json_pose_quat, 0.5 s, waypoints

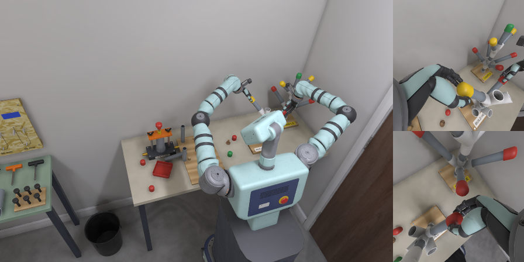R 498 -386 240, -2 69 -73, 16 -72 -68, 23, tips 14 23 104, 21 59 105, 4 58 105. L 556 -172 348, -43 -56 -71, -90 30 31, 35, tips 13 -16 105, 20 -64 105, 5 -64 105. Base. Camera -575 557 1417, 65 -24 -72, -31 -95 3
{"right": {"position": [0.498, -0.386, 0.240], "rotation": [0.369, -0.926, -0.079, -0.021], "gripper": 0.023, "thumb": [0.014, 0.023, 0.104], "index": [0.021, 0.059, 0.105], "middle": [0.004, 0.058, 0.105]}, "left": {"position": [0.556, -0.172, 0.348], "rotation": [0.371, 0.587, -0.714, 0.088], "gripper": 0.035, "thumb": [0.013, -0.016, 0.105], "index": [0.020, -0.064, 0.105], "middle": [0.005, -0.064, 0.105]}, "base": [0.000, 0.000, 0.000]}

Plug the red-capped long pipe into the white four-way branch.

{"right": {"position": [0.498, -0.387, 0.240], "rotation": [0.370, -0.925, -0.079, -0.019], "gripper": 0.006, "thumb": [0.015, 0.040, 0.099], "index": [0.019, 0.050, 0.103], "middle": [0.004, 0.050, 0.102]}, "left": {"position": [0.554, -0.174, 0.345], "rotation": [0.372, 0.587, -0.714, 0.087], "gripper": 0.028, "thumb": [0.013, -0.021, 0.104], "index": [0.020, -0.058, 0.105], "middle": [0.005, -0.057, 0.105]}}
